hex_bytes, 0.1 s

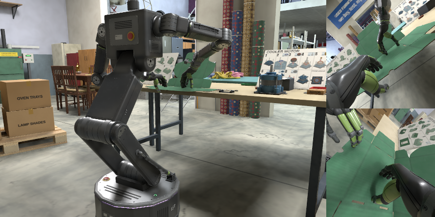R 166 169 1771, 3 100 -3, -63 4 77, 70, tips 15 5 125, 21 88 125, 4 90 125, -12 90 122, -28 91 108. L -8 173 1707, 36 86 36, -62 50 -60, 51, tips 15 -14 124, 21 -80 125, 4 -80 125, -12 -82 122, -27 -84 109. Base. Camera 968, 0 18 98, 100 1 0

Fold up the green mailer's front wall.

8008008008008008002B78008008008008008008008008008008008008008008007D48118178917DF7CC83F8007EB7FA8008118008008127F9800800800800800800800800800
